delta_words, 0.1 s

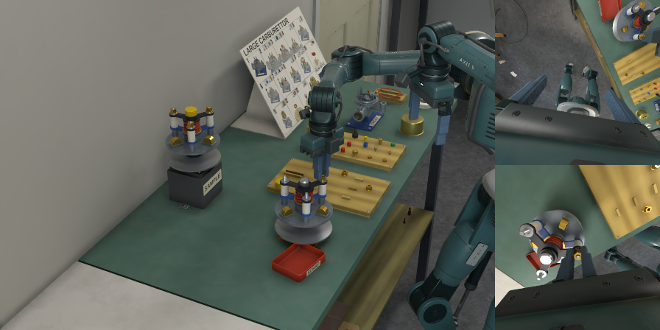R 167 1029 1650, 0 100 -1, 76 0 65, 14. L 377 806 1477, 0 100 0, -29 0 96, 110. Base. Camera 1198, -1 52 85, 100 2 0

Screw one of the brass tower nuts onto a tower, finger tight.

R right 2 down 1 away 1 tipaway 1 cw 30 close 6 L right 0 B500500500
